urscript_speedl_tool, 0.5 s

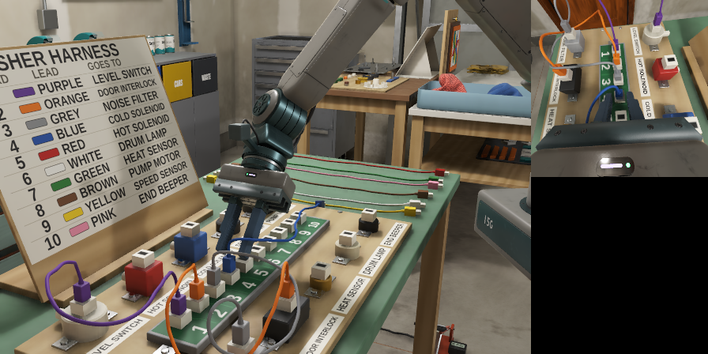R -45 347 755, -30 74 -60, -89 0 45, 26. Base. Camera 417, 0 30 95, 100 0 0

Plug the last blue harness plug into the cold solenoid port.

speedl(in_tool([0.027, 0.000, -0.151, 0.00, -0.11, -0.02]), a=5)
rq_move(195)
set_base([0.000, 0.000, 0.000])
